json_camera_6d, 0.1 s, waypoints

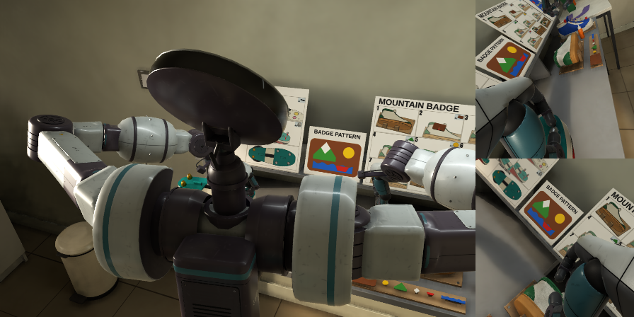R 424 123 1403, 11 82 56, 7 -57 82, 9, tips 24 38 133, 26 79 135, 8 55 93. L 12 129 1616, 11 83 55, -99 14 -2, 4, tips 24 -40 134, 27 -73 136, 9 -56 86. Base. Camera 1216, -10 -82 -56
{"right": {"position": [0.424, 0.123, 1.403], "rotation": [-0.991, 0.050, 0.122, 0.071, -0.573, 0.817], "gripper": 0.009, "thumb": [0.024, 0.038, 0.133], "index": [0.026, 0.079, 0.135], "middle": [0.008, 0.055, 0.093]}, "left": {"position": [0.012, 0.129, 1.616], "rotation": [0.095, 0.542, -0.835, -0.990, 0.141, -0.021], "gripper": 0.004, "thumb": [0.024, -0.040, 0.134], "index": [0.027, -0.073, 0.136], "middle": [0.009, -0.056, 0.086]}, "base": [0.000, 0.000, 0.000]}

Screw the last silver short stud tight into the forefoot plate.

{"right": {"position": [0.423, 0.123, 1.403], "rotation": [-0.991, 0.050, 0.122, 0.071, -0.573, 0.817], "gripper": 0.009, "thumb": [0.022, 0.036, 0.134], "index": [0.026, 0.080, 0.135], "middle": [0.008, 0.055, 0.092]}, "left": {"position": [0.012, 0.131, 1.617], "rotation": [0.095, 0.546, -0.832, -0.991, 0.134, -0.025], "gripper": 0.000, "thumb": [0.023, -0.047, 0.131], "index": [0.028, -0.066, 0.133], "middle": [0.009, -0.056, 0.087]}, "base": [0.000, 0.000, 0.000]}
